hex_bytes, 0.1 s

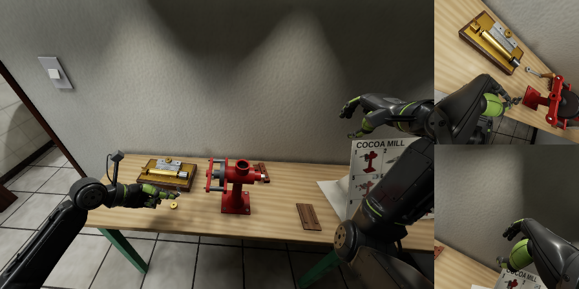R 365 256 398, 3 88 47, 6 -47 88, 46, tips 15 16 124, 24 77 126, 6 77 125, -10 40 66, -21 39 60. L -148 483 320, 94 35 -2, 24 -69 -68, 0, tips 15 -42 124, 16 -55 125, 6 -45 63, -10 -43 56, -22 -41 51. Base. Head 4 40. Camera 605, 0 64 77, 100 0 0

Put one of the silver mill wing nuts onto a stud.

80080080080080080086380080080080080080080080080080080080080080080083485F869754909769FFF800800800800800800800800800800800800800800800800800800800800
